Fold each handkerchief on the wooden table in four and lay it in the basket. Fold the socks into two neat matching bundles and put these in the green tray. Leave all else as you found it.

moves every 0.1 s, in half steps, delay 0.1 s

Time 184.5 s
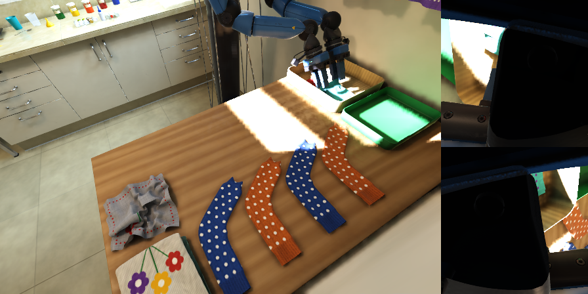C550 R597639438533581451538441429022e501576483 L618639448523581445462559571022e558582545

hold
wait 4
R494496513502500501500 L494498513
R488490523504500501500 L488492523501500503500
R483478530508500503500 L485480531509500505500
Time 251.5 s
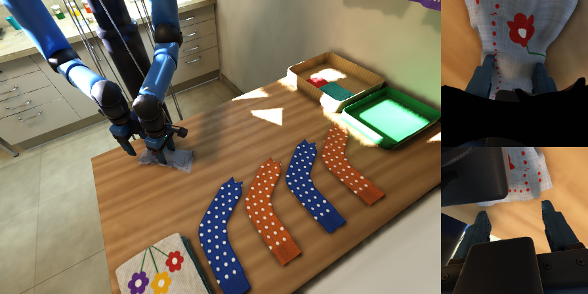C550 R412643372501600500468500405070e353583426 L437650364496600502535500594053e446578442

R514514503 L499506502499500502500
R504504499501500498500
hold
hold
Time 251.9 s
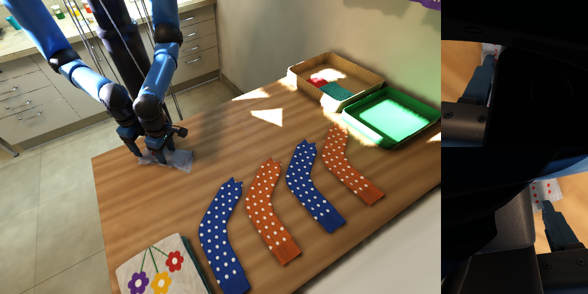C550 R416646373503600499465500407070e353583425 L437650364495600501535500594053e446578442

R500500500
hold
R500504500500500500497
R502508501
R502514501
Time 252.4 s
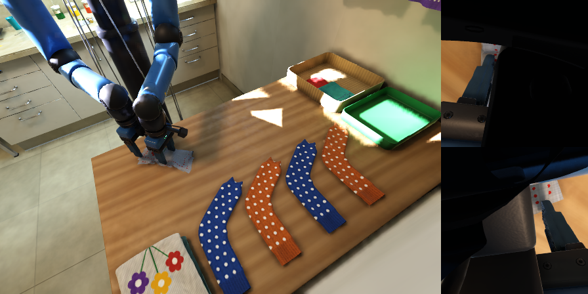C550 R416646373503600499465500406070e353583425 L437650364496600501535500594053e446578442

R501518498
R500518500
R500516500
R500512500
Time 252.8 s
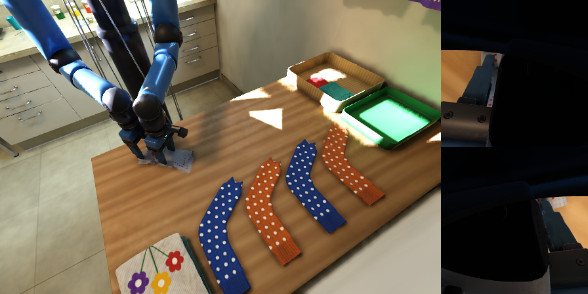C550 R416650373503600499465500406067e354583425 L437650364496600501535500594053e446578442

hold
R498508499500500500504 L499508502501500503504
R496508501
R493508502500500500507 L499508502500500500507
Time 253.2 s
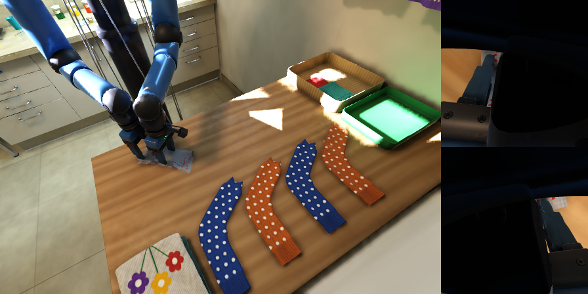C550 R416650373503600499465500406067e354583425 L437650364495600502535500593053e446577442

R491508503
R488508504500500500504 L501508504500500500505
R488508504
R491508503 L501508504501500503500
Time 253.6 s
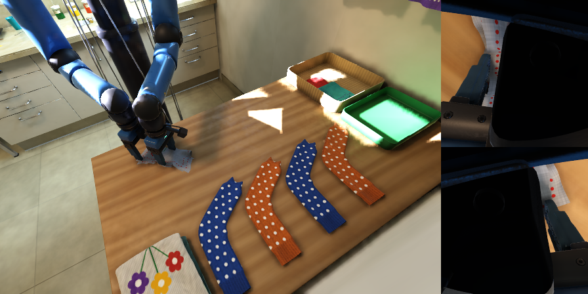C550 R415650373504600499465500406078e353583426 L437650364496600501536500593063e446578442

hold
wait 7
L501504503
L501502503
L501498503
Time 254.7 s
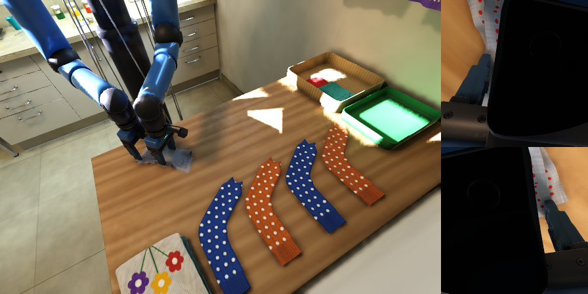C550 R414650373504600499465500406078e352583426 L437650365495600502536500593063e446578442

L499494502
L500490500
L500492500500500500490
R495510503 L497494501500500500491
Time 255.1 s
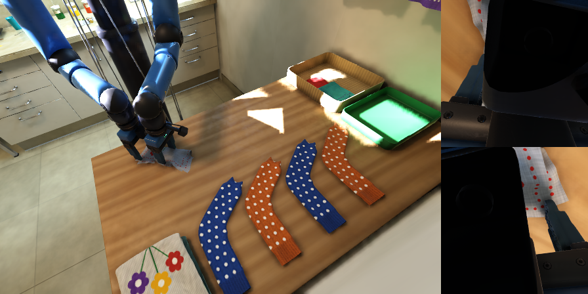C550 R414650373504600499465500406078e352583426 L437649365495600502536500593063e447578442

L494496504
L495498509
L495500509
L496504505
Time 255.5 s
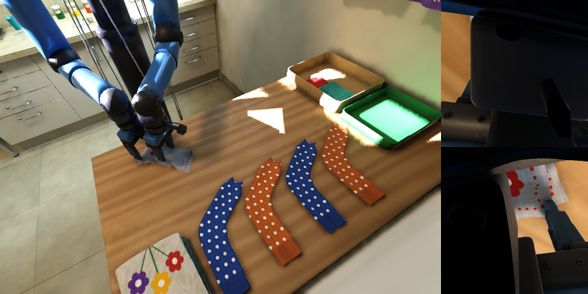C550 R414650373504600499465500406078e352583426 L437648366495600502535500594054e446578444

L497508501
L500510500
R495512503 L501510498
L501510498
